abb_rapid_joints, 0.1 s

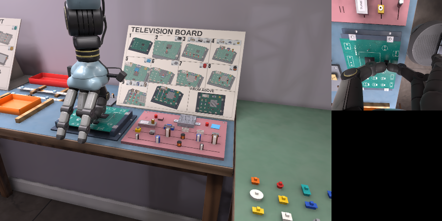R joints 42 43 34 122 -50 30 -144, 585 -123 33, 0 0 -100, -100 9 0, 0, tips 0 -13 158, 30 118 162, 0 10 160, -30 118 162. Torso joints 527. Camera -27 -426 379, 89 14 -43, 16 -99 2
MoveAbsJ [41.7,43.4,34.2,122.0,-50.5,29.9,-143.6], vmax, fine, tool0;
g_MoveTo 0.0;
Set_thumb [0.0,-13.2,158.0];
Set_index [30.3,118.0,162.3];
Set_middle [0.0,9.7,159.8];
Set_ring [-30.3,118.0,162.3];
Set_torso [526.8];

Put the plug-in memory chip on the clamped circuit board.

MoveAbsJ [41.5,43.6,34.0,122.0,-50.8,29.7,-143.6], vmax, fine, tool0;
Set_thumb [0.0,-11.9,156.9];
Set_index [30.3,118.3,161.9];
Set_middle [0.0,8.2,159.2];
Set_ring [-30.3,118.3,161.9];
